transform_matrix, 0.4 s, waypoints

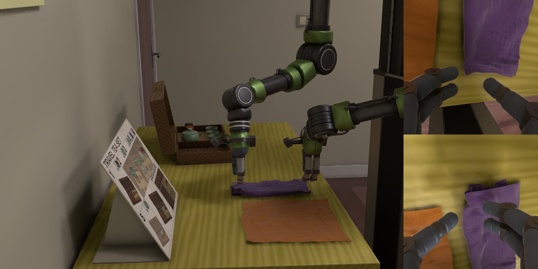R 408 -92 78, -7 -24 -97, -27 -93 25, 29, tips 0 -24 145, 12 22 146, -12 23 146. L 211 -34 79, -4 -29 -96, -27 -92 29, 29, tips 0 24 145, 12 -23 146, -12 -22 147. Base. Camera 907 1259 619, -26 -92 -27, -96 28 -3
right matrix: 0.960 -0.270 -0.070 0.408 -0.279 -0.931 -0.236 -0.092 -0.002 0.246 -0.969 0.078; gripper: 0.029; thumb: 0.000 -0.024 0.145; index: 0.012 0.022 0.146; middle: -0.012 0.023 0.146
left matrix: 0.962 -0.269 -0.042 0.211 -0.270 -0.919 -0.287 -0.034 0.038 0.288 -0.957 0.079; gripper: 0.029; thumb: 0.000 0.024 0.145; index: 0.012 -0.023 0.146; middle: -0.012 -0.022 0.147
base: 0.000 0.000 0.000

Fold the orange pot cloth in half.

right matrix: 0.951 -0.307 -0.012 0.428 -0.308 -0.951 -0.019 0.062 -0.006 0.022 -1.000 0.074; middle: -0.012 0.024 0.146
left matrix: 0.952 -0.305 -0.004 0.226 -0.305 -0.952 -0.026 0.128 0.004 0.026 -1.000 0.073; thumb: 0.000 0.024 0.146
